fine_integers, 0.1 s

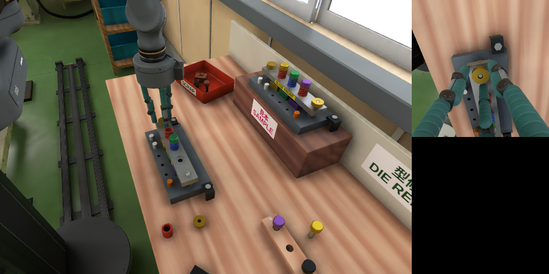R 450 9 82, 0 -1 -100, 84 54 0, 38. Base. Camera 336 -571 580, 28 65 -70, 92 -39 1
45034,883,8174,15033,27517,-73,3754,0,0,0

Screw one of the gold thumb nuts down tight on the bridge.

45051,859,8175,7786,30416,-62,3757,2,13,0
